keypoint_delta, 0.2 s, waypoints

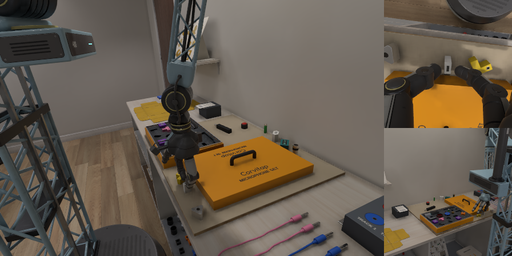R -56 426 590, -1 100 2, -44 -2 90, 22, tips 0 -24 176, 30 125 157, 0 22 178, -30 125 157. Base. Camera 1242, -3 39 92, 100 9 0

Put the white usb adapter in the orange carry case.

R500511500498500504502500496t500503499i500496504m500497499r500496504 B500500500
